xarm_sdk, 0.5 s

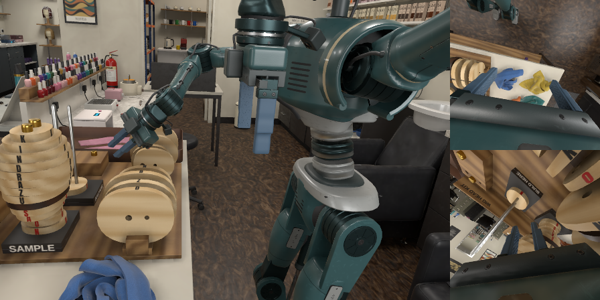R 574 -126 994, 72 -9 -68, -50 61 -61, 26. L 292 335 1191, 0 0 -100, 0 100 0, 110. Base. Camera 399 786 1324, -14 -93 -34, -99 13 6
right.set_servo_cartesian([573.9, -125.8, 994.0, -138.3, 23.6, -120.9])
right.set_gripper_position(200)
left.set_servo_cartesian([291.8, 335.4, 1191.2, -180.0, 0.0, 180.0])
left.set_gripper_position(850)
base.move(0.0, 0.0, 0.0)

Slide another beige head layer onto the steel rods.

right.set_servo_cartesian([459.5, -116.5, 995.5, -149.1, 55.6, -143.4])
left.set_servo_cartesian([291.8, 335.4, 1191.3, -180.0, 0.0, 180.0])
